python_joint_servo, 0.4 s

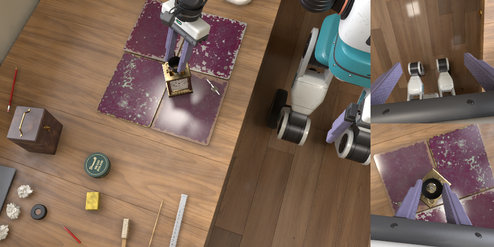R joints 80 123 -66 123 -86 82 -152, 274 -559 160, 31 -15 -94, -44 -90 0, 40. L joints 135 -11 -109 50 141 -100 58, 434 -77 331, 0 0 -100, 0 -100 0, 128. Torso joints 238. Camera 739 -314 1013, -33 -17 -93, -33 94 -6
right.servo_j([1.403, 2.153, -1.157, 2.146, -1.504, 1.433, -2.658])
right.gripper.move(0.040)
left.servo_j([2.361, -0.193, -1.904, 0.867, 2.459, -1.749, 1.005])
left.gripper.move(0.128)
torso.move(0.238)

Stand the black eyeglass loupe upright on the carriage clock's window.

right.servo_j([1.399, 2.160, -1.192, 2.156, -1.522, 1.397, -2.656])
right.gripper.move(0.035)
left.servo_j([2.361, -0.194, -1.904, 0.865, 2.459, -1.750, 1.005])
